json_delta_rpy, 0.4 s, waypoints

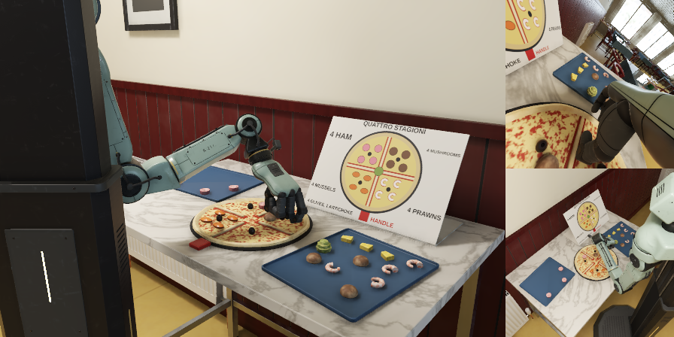R 184 -462 907, 1 0 -100, -75 -66 -1, 28, tips 22 24 129, 22 89 130, 8 53 89, -13 49 79. Base. Camera -917 -423 1390, 96 4 -29, 3 -100 -1

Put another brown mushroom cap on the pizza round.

{"arm": {"position": {"x": -139.5, "y": -61.2, "z": -0.2}, "rotation": {"roll": -0.3, "pitch": 0.4, "yaw": -6.1}, "thumb": {"thumb_x": -0.1, "thumb_y": -0.2, "thumb_z": 0.0}, "index": {"index_x": 0.0, "index_y": -0.6, "index_z": 0.0}, "middle": {"middle_x": 0.0, "middle_y": 0.1, "middle_z": 0.5}, "ring": {"ring_x": 0.0, "ring_y": -0.1, "ring_z": 0.8}}, "base": {"forward": 0.1, "left": 0.1, "turn_left": 0.0}}
